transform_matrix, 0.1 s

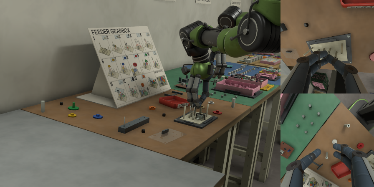R 404 -287 118, -1 0 -100, -71 71 1, 31, tips 0 -25 146, 12 23 147, -12 23 146. L 358 -17 54, -10 32 -94, -34 -90 -27, 0, tips 0 6 146, 12 -8 147, -12 -5 147. Base. Camera -87 1169 391, 48 -84 -25, -86 -51 9
right matrix: -0.706 -0.708 -0.009 0.404 -0.708 0.706 -0.001 -0.287 0.007 0.005 -1.000 0.118; gripper: 0.031; thumb: 0.000 -0.025 0.146; index: 0.012 0.023 0.147; middle: -0.012 0.023 0.146
left matrix: 0.936 -0.336 -0.105 0.358 -0.289 -0.903 0.319 -0.017 -0.202 -0.268 -0.942 0.054; gripper: 0.000; thumb: 0.000 0.006 0.146; index: 0.012 -0.008 0.147; middle: -0.012 -0.005 0.147
base: 0.000 0.000 0.000

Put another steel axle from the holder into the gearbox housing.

right matrix: -0.706 -0.708 -0.009 0.404 -0.708 0.706 -0.002 -0.287 0.007 0.005 -1.000 0.118
left thumb: 0.000 0.007 0.146; index: 0.012 -0.009 0.147; middle: -0.012 -0.007 0.147
